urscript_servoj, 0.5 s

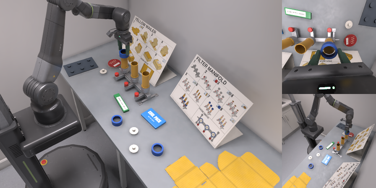R joints -19 39 76 0 65 -167, 591 110 212, 0 0 -100, -11 99 0, 58. Torso joints 490. Base. Camera -38 -951 1087, 41 57 -71, 82 -58 0
servoj([-0.3270, 0.6824, 1.3303, -0.0051, 1.1262, -2.9215])
rq_move(120)
set_torso([0.490])
set_base([0.000, 0.000, 0.0000])

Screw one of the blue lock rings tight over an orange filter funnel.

servoj([-0.3277, 0.7605, 1.3808, -0.0056, 0.9977, -2.9199])
rq_move(126)
